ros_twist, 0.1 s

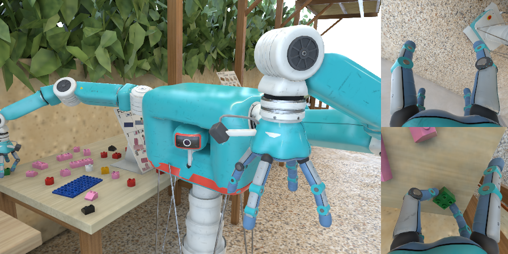R 443 -702 20, 0 0 -100, 92 -40 0, 35, tips 0 -24 123, 92 0 112, 0 24 123, -92 0 112. L 403 433 275, 0 0 -100, 0 -100 0, 126, tips 0 73 123, 73 0 123, 0 -73 123, -73 0 123. Base. Camera 781 591 482, -74 -63 -24, -65 76 1

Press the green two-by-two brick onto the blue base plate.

right_twist: {linear: {x: 0.000, y: 0.000, z: 0.000}, angular: {x: 0.00, y: 0.00, z: 0.00}}
right_gripper: {position: 0.026}
right_thumb: {thumb_x: 0.000, thumb_y: 0.011, thumb_z: 0.000}
right_index: {index_x: 0.000, index_y: 0.000, index_z: 0.000}
right_middle: {middle_x: 0.000, middle_y: -0.012, middle_z: 0.000}
right_ring: {ring_x: 0.000, ring_y: 0.000, ring_z: 0.000}
left_twist: {linear: {x: 0.000, y: 0.000, z: 0.000}, angular: {x: 0.00, y: 0.00, z: 0.00}}
left_gripper: {position: 0.126}
left_thumb: {thumb_x: 0.000, thumb_y: 0.000, thumb_z: 0.000}
left_index: {index_x: 0.000, index_y: 0.000, index_z: 0.000}
left_middle: {middle_x: 0.000, middle_y: 0.000, middle_z: 0.000}
left_ring: {ring_x: 0.000, ring_y: 0.000, ring_z: 0.000}
cmd_vel: {linear: {x: 0.000, y: 0.000}, angular: {z: 0.00}}
